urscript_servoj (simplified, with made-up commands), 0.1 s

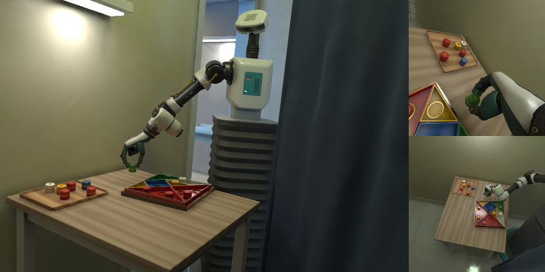R joints -17 46 111 7 -98 105, 295 -519 897, 1 0 -100, -4 -100 0, 25, tips 15 26 125, 24 66 125, 6 66 126, -10 42 57, -22 41 51. Torso joints 426. Base. Camera 1531 -345 1206, -99 9 -14, 8 99 9
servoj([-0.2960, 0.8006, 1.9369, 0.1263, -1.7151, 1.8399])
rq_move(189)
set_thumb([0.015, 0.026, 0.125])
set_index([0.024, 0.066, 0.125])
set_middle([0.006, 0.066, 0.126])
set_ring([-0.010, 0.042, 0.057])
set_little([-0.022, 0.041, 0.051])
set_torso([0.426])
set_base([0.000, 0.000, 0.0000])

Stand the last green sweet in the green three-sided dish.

servoj([-0.3177, 0.6371, 2.0549, -0.0249, -1.8483, 1.8235])
rq_move(228)
set_thumb([0.015, 0.038, 0.122])
set_index([0.023, 0.060, 0.124])
set_middle([0.006, 0.060, 0.124])
set_ring([-0.011, 0.043, 0.056])
set_little([-0.022, 0.042, 0.050])
set_base([0.000, 0.000, 0.0001])
